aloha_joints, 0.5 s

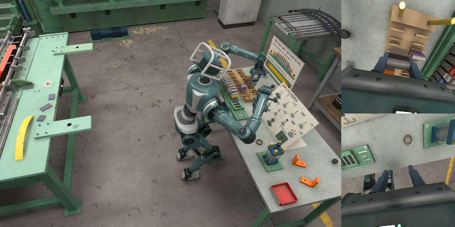R joints 154 73 -115 120 -55 113 -130, 291 -321 1091, -1 0 -100, 0 -100 0, 54. L joints 115 24 -112 75 -65 86 -45, 541 137 977, 0 0 -100, -100 1 0, 50. Torso joints 305. Base. Camera -487 -1217 2229, 14 67 -73, 98 -22 -1
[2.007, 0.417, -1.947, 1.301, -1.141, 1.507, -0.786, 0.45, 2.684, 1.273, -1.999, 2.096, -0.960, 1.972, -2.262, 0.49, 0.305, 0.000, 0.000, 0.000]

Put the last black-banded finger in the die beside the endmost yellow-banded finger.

[2.162, 0.417, -1.894, 1.608, -1.041, 1.505, -0.496, 0.36, 2.683, 1.277, -1.999, 2.102, -0.962, 1.971, -2.261, 0.49, 0.307, 0.000, 0.000, 0.000]
